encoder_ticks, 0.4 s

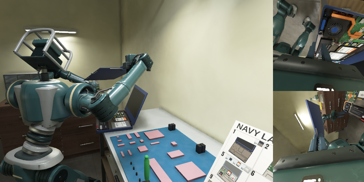R joints 81 134 -48 111 0 78 37, 212 -381 420, 57 79 -21, -17 -14 -98, 5. L joints 112 6 -121 86 -35 59 -95, 397 -66 67, -32 -29 -90, 52 -85 9, 20. Torso joints 307. Base. Camera -634 -749 490, 93 31 -21, 32 -95 -1
2964,3577,1502,3314,2049,2940,2470,5,3327,2115,671,3024,1647,2722,969,20,307,0,0,2048

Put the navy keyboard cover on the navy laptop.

2970,3578,1496,3317,2054,2936,2468,0,3308,2087,676,3007,1712,2763,990,20,307,0,0,2048
